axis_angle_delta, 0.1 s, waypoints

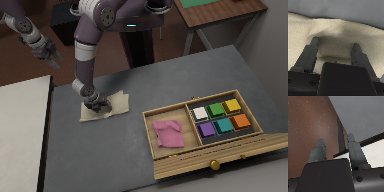R 312 -308 952, -1 0 -100, 100 5 -1, 42. L 480 -73 794, 0 0 -100, 31 -95 0, 63. Base. Camera 732 252 1475, -45 -15 -88, -13 99 -10

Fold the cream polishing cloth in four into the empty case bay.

right position: 2.7 2.4 -2.0; rotation: -0.91 0.18 0.36 0.2; gripper: 3.6
left position: 0.0 0.0 2.0; rotation: -0.05 0.34 -0.94 0.7; gripper: 6.0
base: 0.0 0.0 0.0
